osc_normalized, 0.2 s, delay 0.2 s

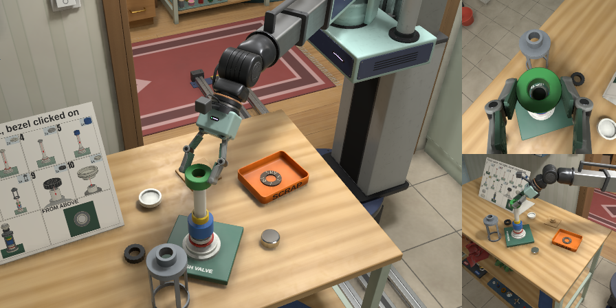R 746 539 245, 59 46 -67, 61 -79 0, 53. Camera 1029 1316 1021, -31 -68 -66, -91 41 1

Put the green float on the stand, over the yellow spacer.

[0.002, -0.001, -0.044, 0.000, 0.000, 0.000, 0.06]
